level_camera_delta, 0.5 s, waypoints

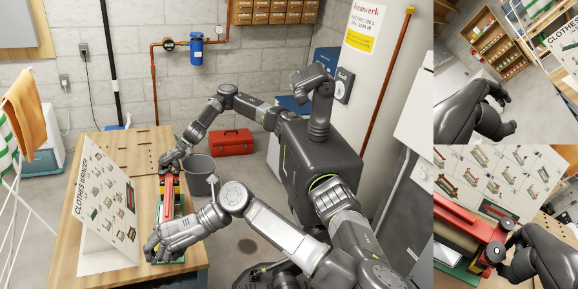R -166 795 983, 1 100 -9, -100 0 -8, 14, tips 14 26 124, 15 67 125, 7 44 65, -10 42 58, -22 40 53. L -102 609 471, -32 94 -10, 90 34 27, 34, tips 15 -22 124, 24 -71 125, 6 -71 125, -10 -40 66, -21 -39 59. Base. Camera 881, 2 54 84, 100 -3 0

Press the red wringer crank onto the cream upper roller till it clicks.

R500485502493500500502t501498500i500502500m500498506r500499507l500498507 L497523518519492492499t500500500i500499500m500500500r500500500l500500500 B500500500
